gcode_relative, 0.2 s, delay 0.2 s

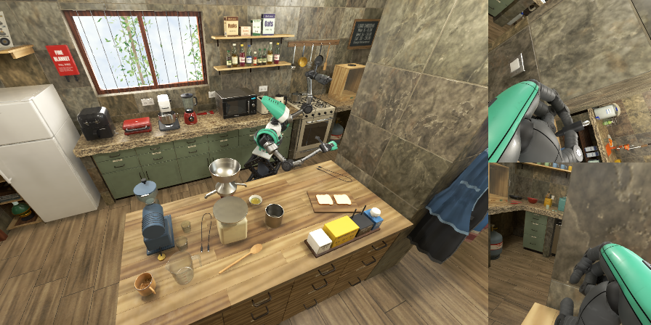R 568 -113 253, -10 62 -78, 64 64 43, 10, tips 17 29 106, 18 65 107, 6 44 75, -10 40 66, -22 39 60. L 418 196 718, 42 -91 4, -87 -39 29, 1, tips 18 -35 106, 20 -56 108, 6 -46 63, -10 -44 56, -23 -42 51. Base. Camera 528 -1742 1155, -34 74 -58, 91 42 0

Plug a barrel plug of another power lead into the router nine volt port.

T1 G91 G1 X1.3 Y-0.2 Z-37.2 A-4.8 B2.3 C5.0 S10.6
T2 G91 G1 X0.0 Y0.0 Z0.0 A0.0 B0.0 C0.0 S0.0
